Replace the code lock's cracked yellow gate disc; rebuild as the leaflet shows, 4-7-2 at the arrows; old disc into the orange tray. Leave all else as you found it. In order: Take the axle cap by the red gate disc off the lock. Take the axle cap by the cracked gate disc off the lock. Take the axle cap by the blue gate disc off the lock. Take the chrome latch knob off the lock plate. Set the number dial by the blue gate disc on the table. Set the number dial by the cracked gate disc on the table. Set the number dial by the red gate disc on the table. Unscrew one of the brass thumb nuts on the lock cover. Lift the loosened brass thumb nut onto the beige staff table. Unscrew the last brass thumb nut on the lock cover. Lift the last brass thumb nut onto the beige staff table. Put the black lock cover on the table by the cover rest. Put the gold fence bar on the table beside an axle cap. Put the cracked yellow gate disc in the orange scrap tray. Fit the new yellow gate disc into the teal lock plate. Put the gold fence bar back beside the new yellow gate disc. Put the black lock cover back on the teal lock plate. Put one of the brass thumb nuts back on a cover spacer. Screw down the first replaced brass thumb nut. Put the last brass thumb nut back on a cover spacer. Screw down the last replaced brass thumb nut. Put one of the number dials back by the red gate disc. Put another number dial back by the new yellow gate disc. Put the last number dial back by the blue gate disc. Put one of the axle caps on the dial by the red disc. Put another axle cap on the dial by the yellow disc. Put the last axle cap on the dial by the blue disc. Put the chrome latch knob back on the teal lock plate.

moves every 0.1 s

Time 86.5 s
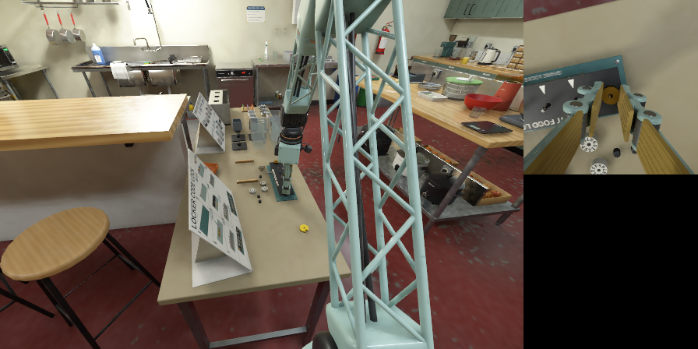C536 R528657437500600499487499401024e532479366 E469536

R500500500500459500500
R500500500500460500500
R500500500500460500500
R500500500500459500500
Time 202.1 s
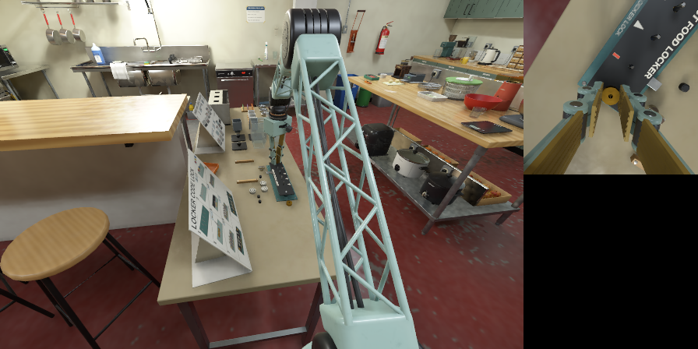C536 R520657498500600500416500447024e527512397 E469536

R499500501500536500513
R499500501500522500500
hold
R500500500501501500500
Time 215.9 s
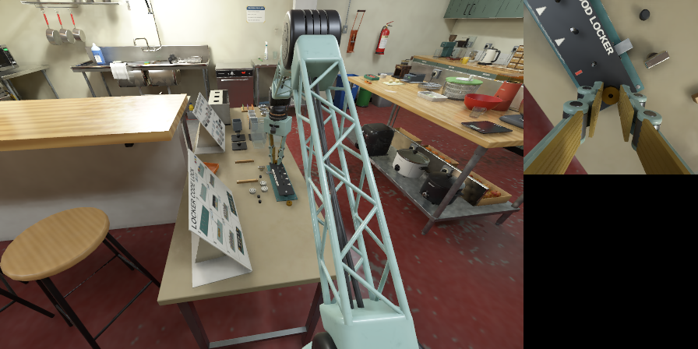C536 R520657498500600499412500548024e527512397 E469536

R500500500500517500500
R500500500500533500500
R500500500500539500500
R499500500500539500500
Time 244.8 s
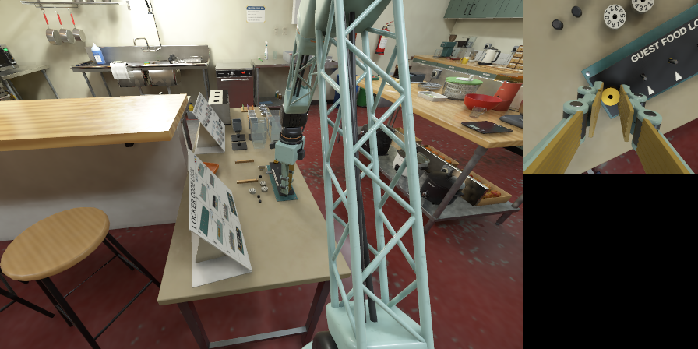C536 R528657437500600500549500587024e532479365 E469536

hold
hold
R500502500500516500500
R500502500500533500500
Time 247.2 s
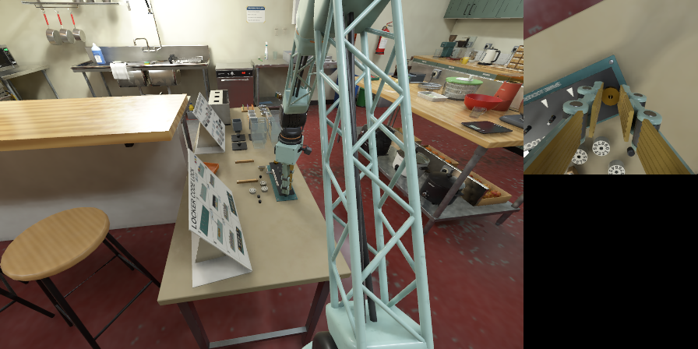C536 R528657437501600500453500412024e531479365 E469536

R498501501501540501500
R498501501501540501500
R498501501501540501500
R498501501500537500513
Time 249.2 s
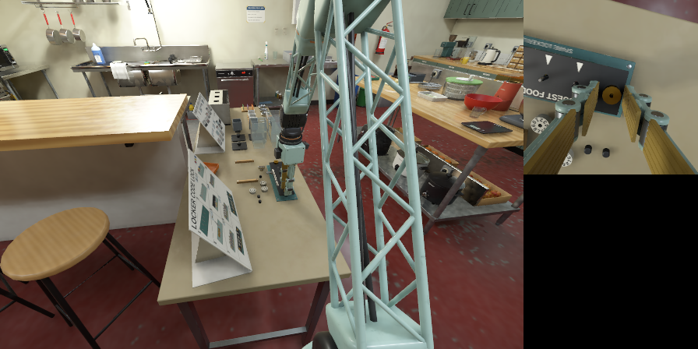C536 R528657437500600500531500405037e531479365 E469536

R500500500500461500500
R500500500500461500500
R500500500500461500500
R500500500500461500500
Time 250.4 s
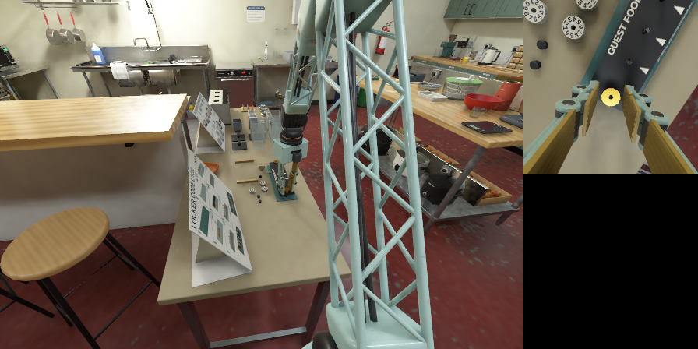C536 R528657437500600500585500553037e532479366 E469536

R500500500500461500500
R500500500500461500500
R500500500500461500500
R499500500500461500500
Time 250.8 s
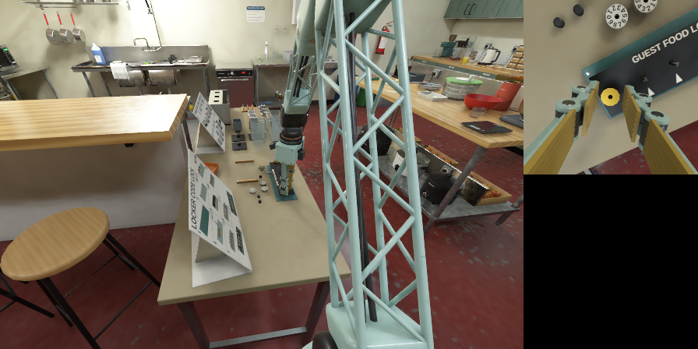C536 R528657437500600500540500592037e532479366 E469536

R500500500500461500500
R500500500500460500500
R500500500500460500500
R500500500500460500500
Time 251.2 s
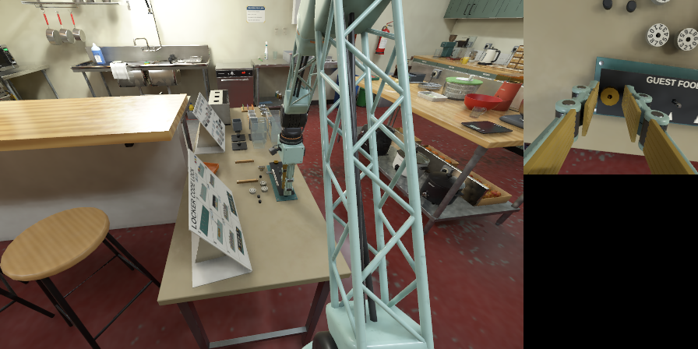C536 R528657437500600500487500599037e532479366 E469536

R500500500500460500500
R500500500500459500500
R500500500500459500500
R500500500500462500500
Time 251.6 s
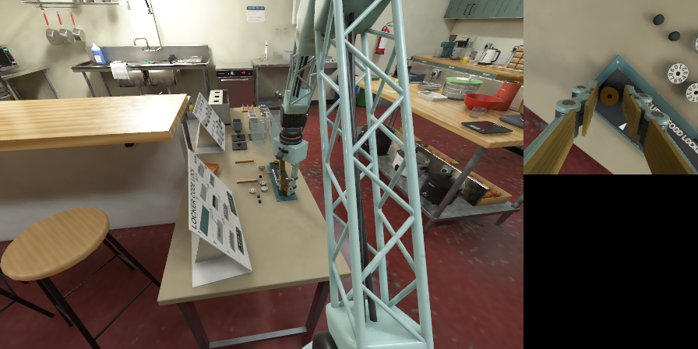C536 R528657437500600500426500567037e532479366 E469536

R500500500500475500500
hold
hold
R500500500500501500463
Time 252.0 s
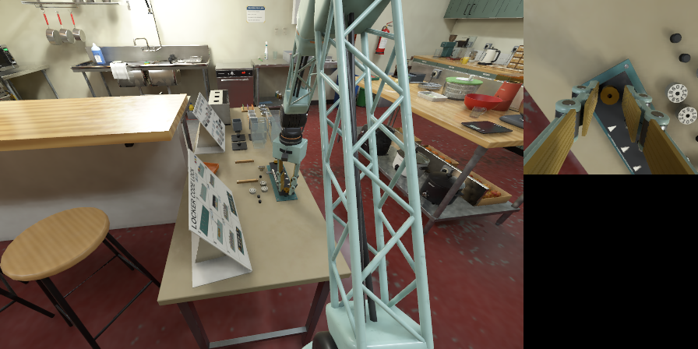C536 R528657437500600500413500549037e532479366 E469536

hold
hold
hold
hold
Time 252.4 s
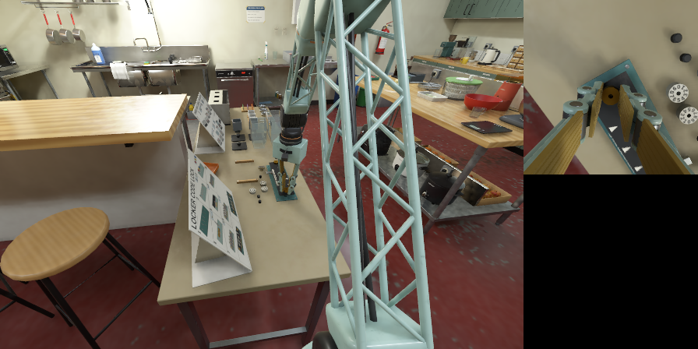C536 R528657437500600500413500550024e532479366 E469536

hold
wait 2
R499500500500517500500
R499500500500535500500
R499500500500541500500
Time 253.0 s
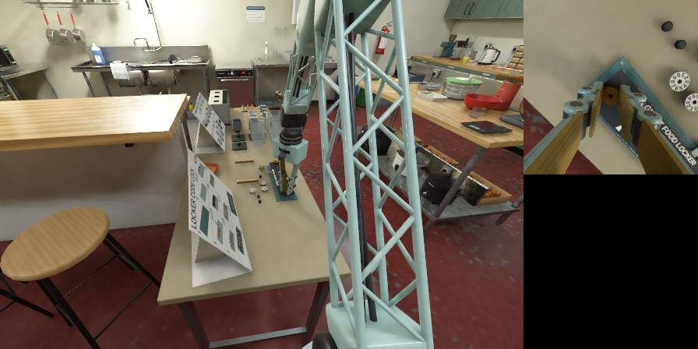C536 R528657437500600500429500570024e532479366 E469536

R499500500500541500500
R499500500500541500500
R499500500500541500500
R499500500500542500500
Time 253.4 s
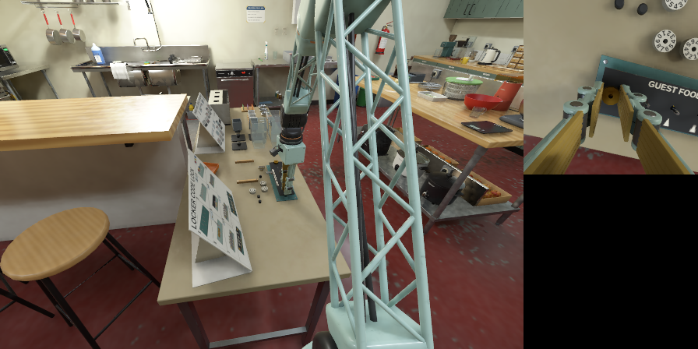C536 R528657437500600500483500599024e532479366 E469536

R499500500500541500500
R499500500500540500500
R499500500500540500500
R499500501500540500500
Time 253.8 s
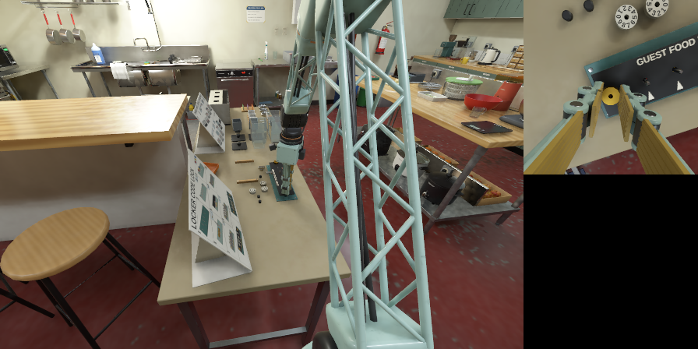C536 R528657437500600500543500590024e532479366 E469536

R499500501500540500500
R499500501500540500500
R499500501500540500500
R499500501500540500500
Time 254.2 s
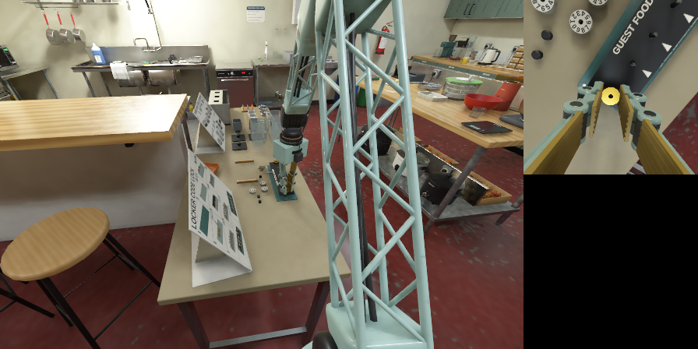C536 R528657437500600500587500550024e532479366 E469536

R499500501500540500500
R499499501500540500500
R499499501500539500500
R499499501500539500500
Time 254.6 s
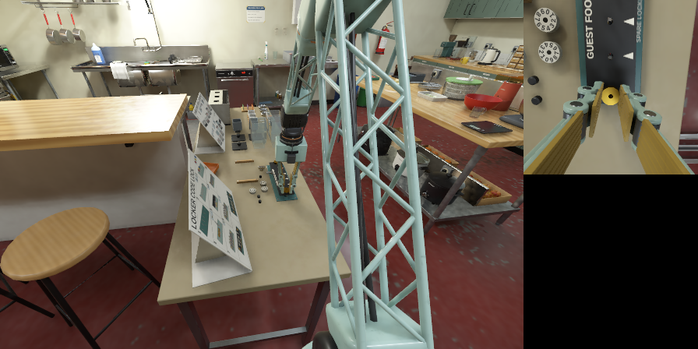C536 R528657437500600500600500492024e532479366 E469536

R499499501500540500500
R499499501500540500500
R499499501500540500500
R499499501500540500500
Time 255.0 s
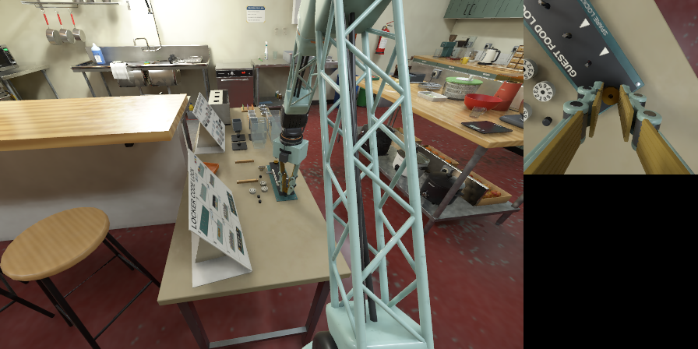C536 R528657437500600500577500437024e532479366 E469536

R499499501500540500500
R499499501500540500500
R499499501500540500500
R499499501500539500500
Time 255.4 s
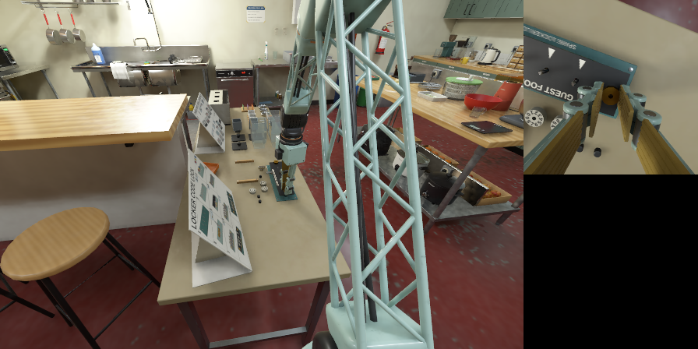C536 R528658437500600500527500404024e532479366 E469536

R499499501500539500500
R499499501500540500500
R499499501500540500500
R499499501500540500500
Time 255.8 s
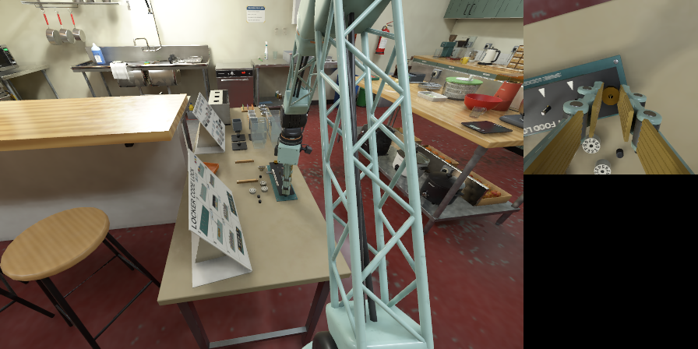C536 R528658437500600500468500405024e532479366 E469536

R499499501500540500500
R499499501500540500500
R499499501500539500500
R499499500500539500500
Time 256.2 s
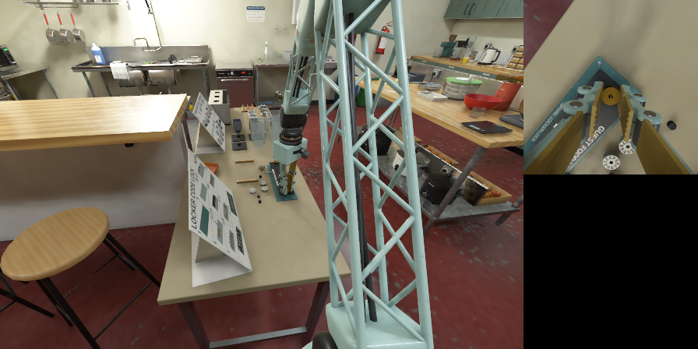C536 R528658437500600500420500440024e531479366 E469536

R499499500500538500513
R499499500500525500500
R499499500500509500500
hold
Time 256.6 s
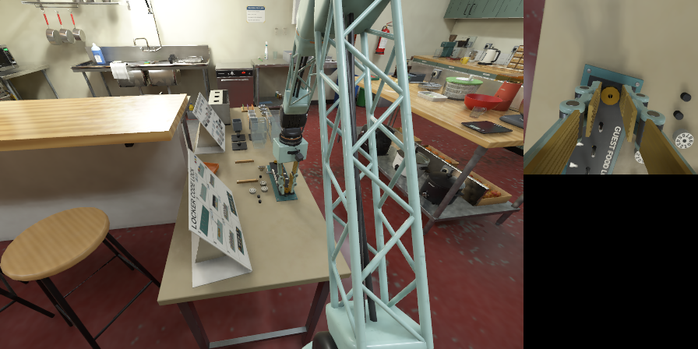C536 R528657437500600500404500473037e531479366 E469536

hold
hold
R500500500500498500500
R500500500500485500500
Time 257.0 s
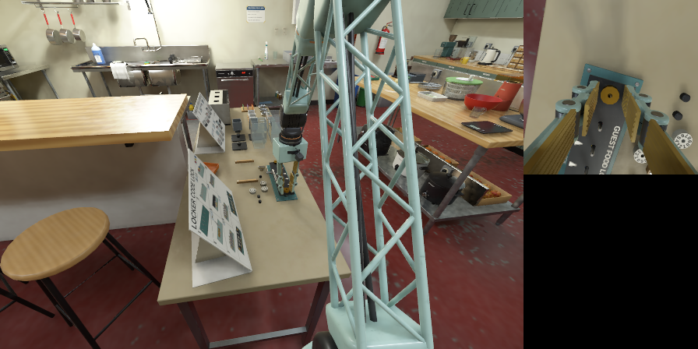C536 R528657437501600500405500469037e531479366 E469536

R500500500500470500500
R500500500500462500500
R500500500500461500500
R500500500500461500500
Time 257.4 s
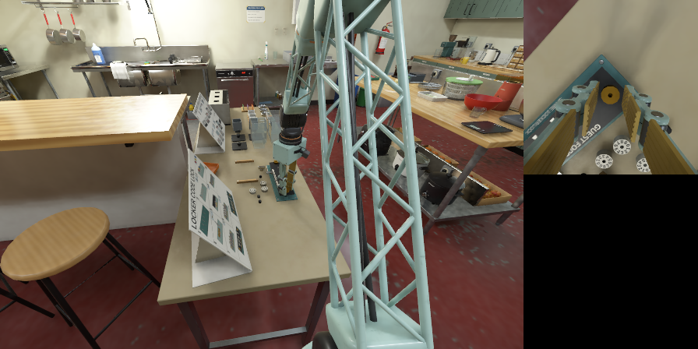C536 R528657437501600500431500428037e531479365 E469536

R500500500500461500500
R500500500500461500500
R500500500500461500500
R500500500500461500500
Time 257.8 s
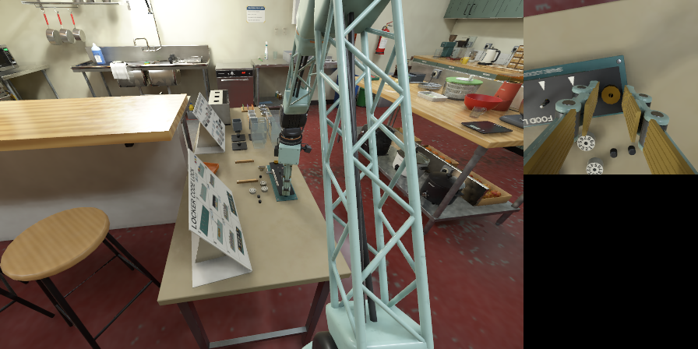C536 R528657437500600500492500400037e531479365 E469536

R500500500500461500500
R500500500500461500500
R500500500500461500500
R500500500500461500500
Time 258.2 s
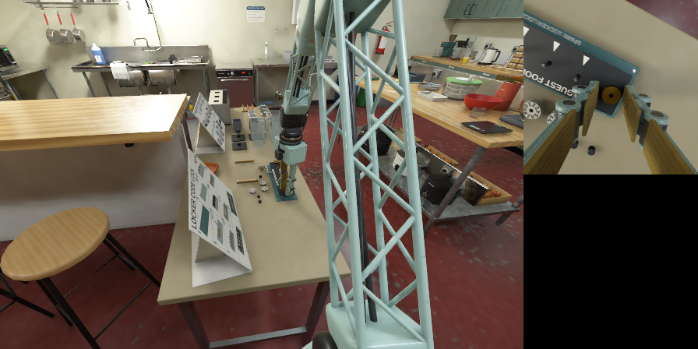C536 R528657437500600501550500414037e532479365 E469536

R500500500500461500500
R500500500500462500500
R500500500500461500500
R500500500500461500500
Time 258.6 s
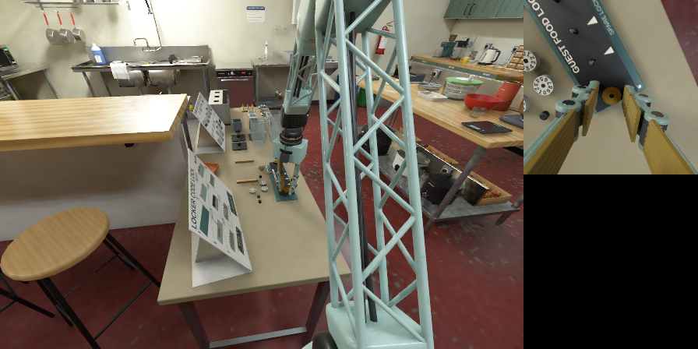C536 R528657437500600501587501451037e532479365 E469536

R500500501500461500500
R500500500500461500500
R500500500500461500500
R500500500500461499500
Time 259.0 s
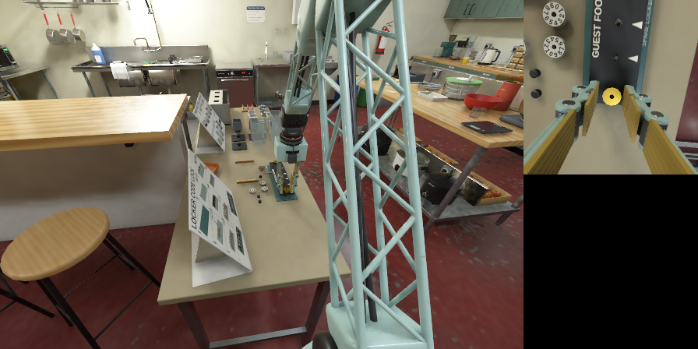C536 R528657437499600500600501509037e532479365 E469536

R501500500500461499500
R500500500500462500500
R500500500500462500500
R500500500500461500500
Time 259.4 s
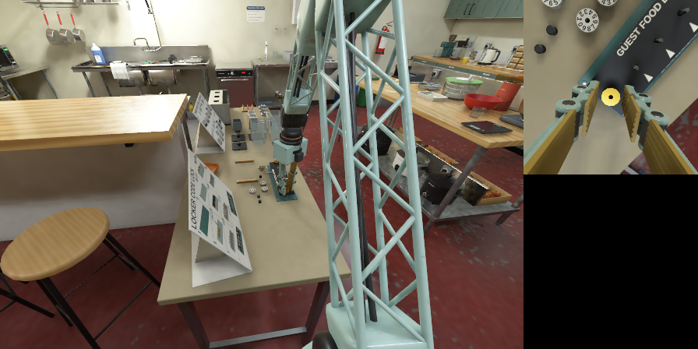C536 R528657437500600500572500569037e532479365 E469536

R500500500500461500500
R500500500500461500500
R500500500500461500500
R500500500500461500500
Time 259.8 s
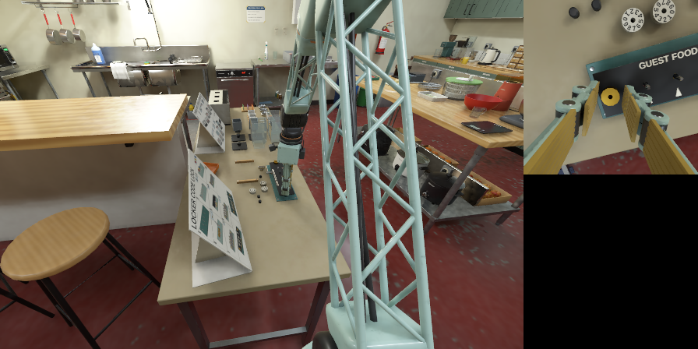C536 R528657437500600500520500598037e532479366 E469536

R500500500500460500500
R500500500500460500500
R500500500500460500500
R500500500500460500500
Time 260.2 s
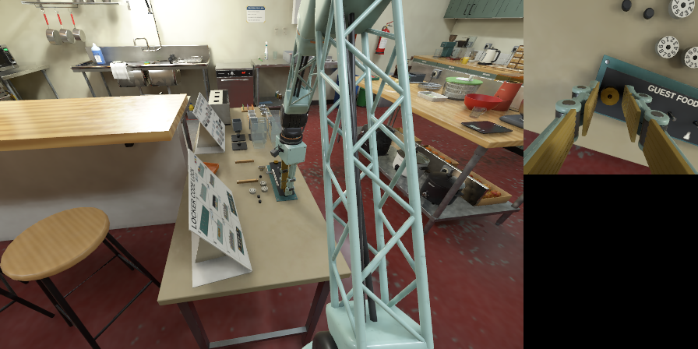C536 R528657437500600500459500591037e532479366 E469536

R500500500500459500500
R500500500500459500500
R500500500500461500500
R500500500500474500500
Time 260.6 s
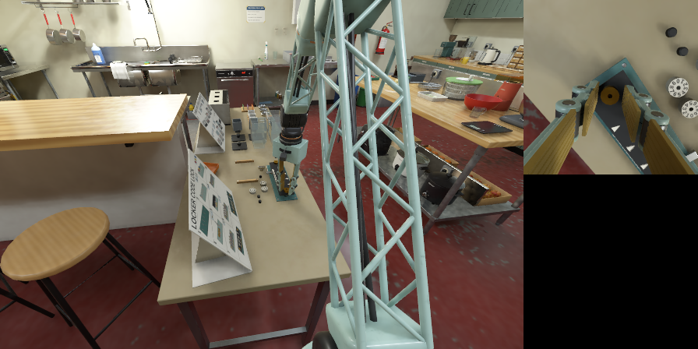C536 R528657437500600500418500557037e532479366 E469536

R500500500500490500500
hold
R500500500500501500463
hold
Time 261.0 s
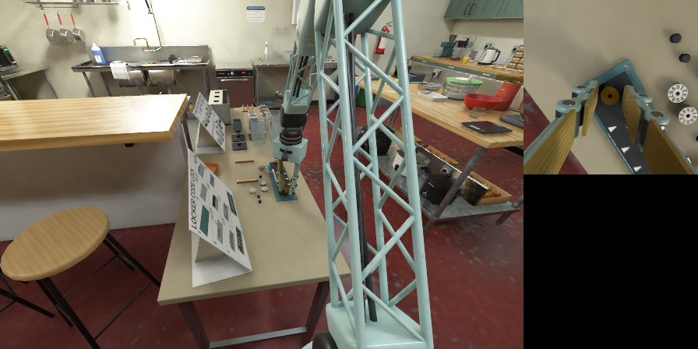C536 R528657437500600500413500549037e532479366 E469536

hold
hold
hold
hold
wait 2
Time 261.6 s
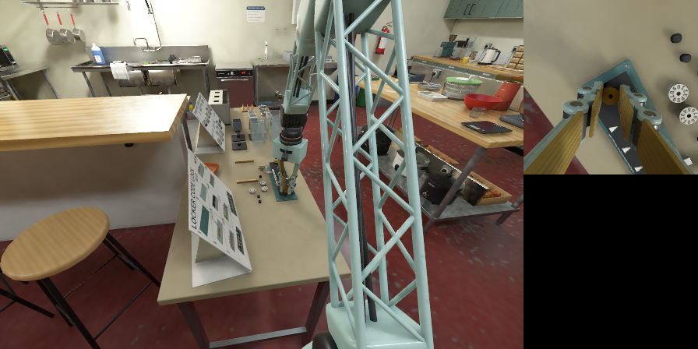C536 R528657437500600499413500550024e532479366 E469536

R499500501500517500500
R499500501500535500500
R499500501501541500500
R499500501500541500500
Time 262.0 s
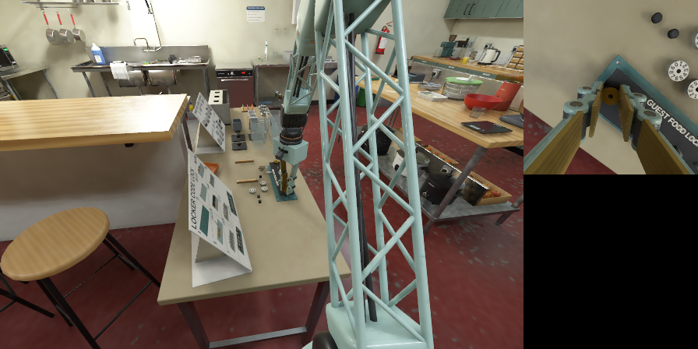C536 R528657437500600500440500580024e532479366 E469536

R499500501500541500500
R499500501500541500500
R499500501500541500500
R499500500500541500500
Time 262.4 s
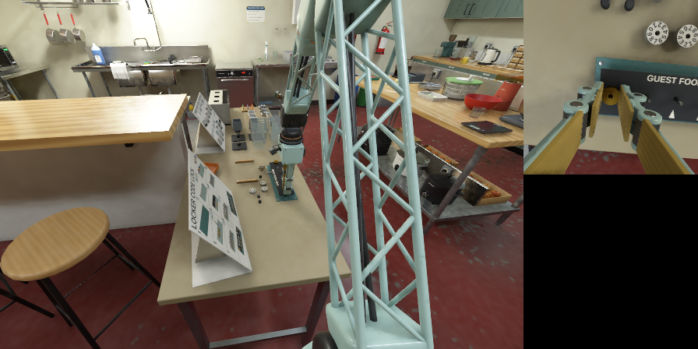C536 R528657437500600499498501600024e532479366 E469536

R499500500500541500500
R499500500500540500500
R499499500500540500500
R499499500500540500500
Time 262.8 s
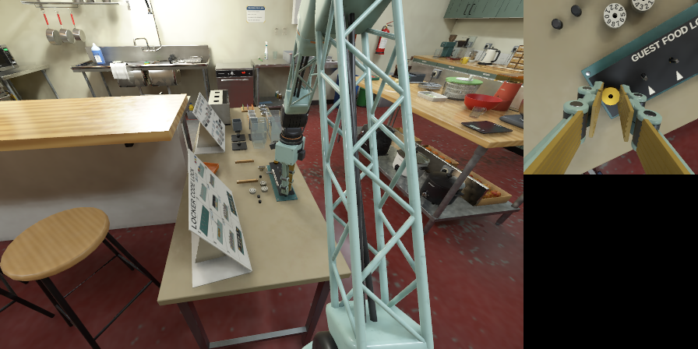C536 R528657437500600500556500583024e532479366 E469536

R499499500500540500500
R499499500500540500500
R499499500500539500500
R499499500500539500500
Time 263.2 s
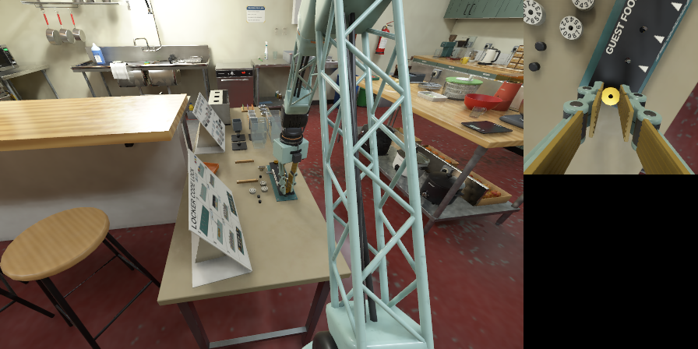C536 R528657437500600500593500536024e532479366 E469536

R499499500500540500500
R499499500500540500500
R499499500500540500500
R499499500500540500500
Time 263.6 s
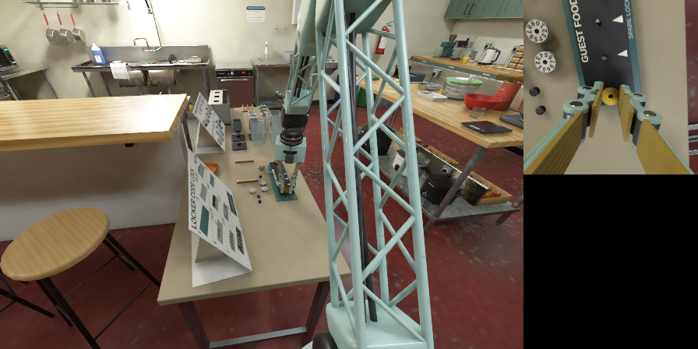C536 R528657437500600500599500484024e532479366 E469536

R499499500500540500500
R499499500500540500500
R499499500500540500500
R499499500500539500500
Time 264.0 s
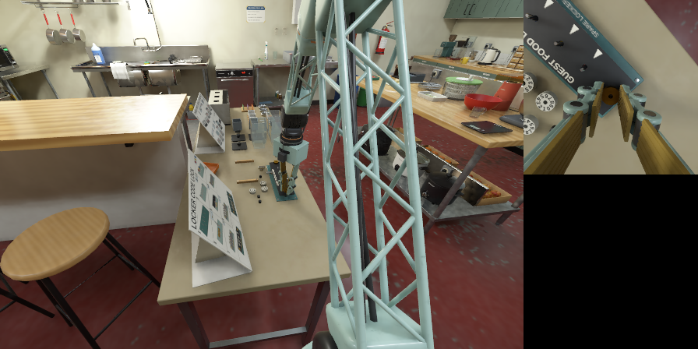C536 R528658437500600500566500425024e532479365 E469536

R499499500500539500500
R499499500500540500500
R499499501500540500500
R499499501500540500500
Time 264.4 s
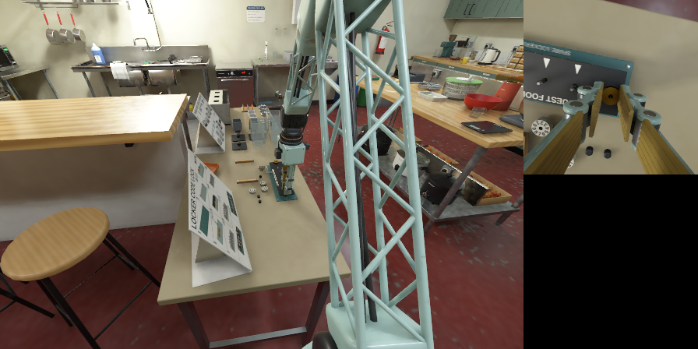C536 R528658437500600500513500401024e532479365 E469536

R499499501500540500500
R499499501500539500500
R499499501500540500500
R499499501500540500500
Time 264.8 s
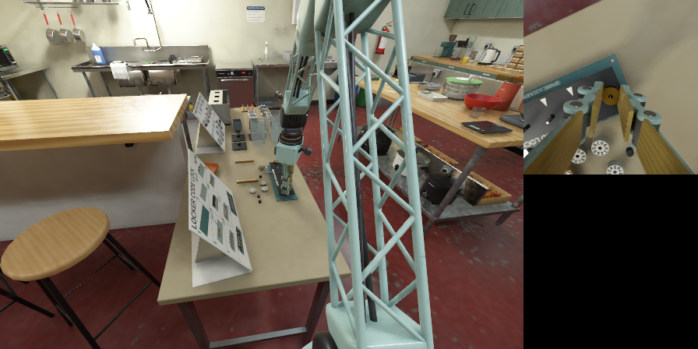C536 R528658437501600500454500411024e532479366 E469536

R499499501500540500500
R499499501500540500500
R499499501500539500500
R499499501500537500513
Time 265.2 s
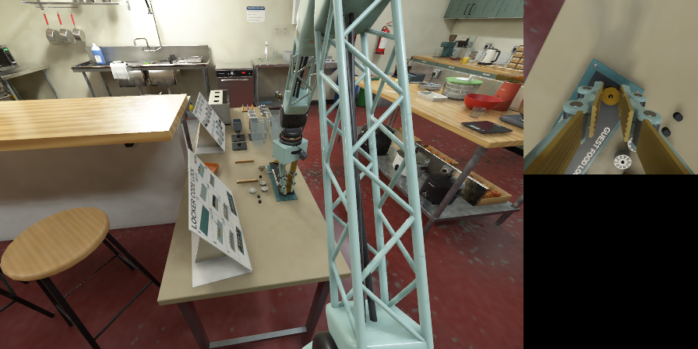C536 R528658437501600500415500447024e531479366 E469536

R499499501500525500500
hold
hold
R500500500500498500500
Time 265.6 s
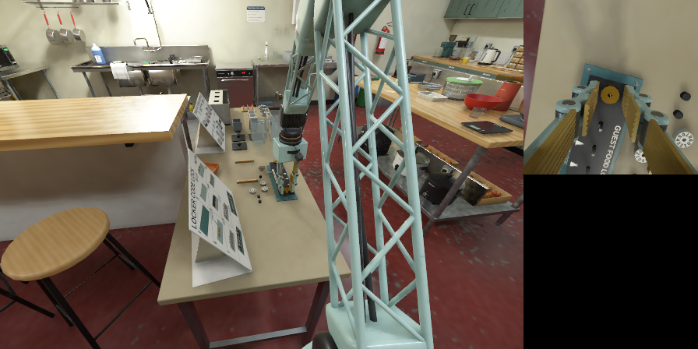C536 R528657437501600500404500473037e531479366 E469536

R500500500500485500500
R500500500500469500500
R500500500500462500500
R500500500500461500500
